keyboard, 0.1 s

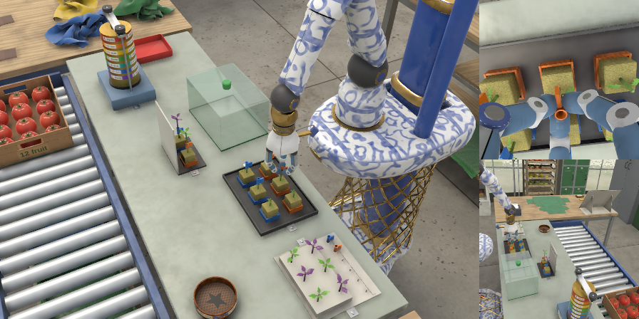R 120 1010 997, 3 100 0, -21 0 -98, 4, tips 0 -10 145, 10 5 146, -7 5 146. Base. Camera 1105, 0 70 72, 100 0 0

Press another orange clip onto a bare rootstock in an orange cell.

> f2 x4
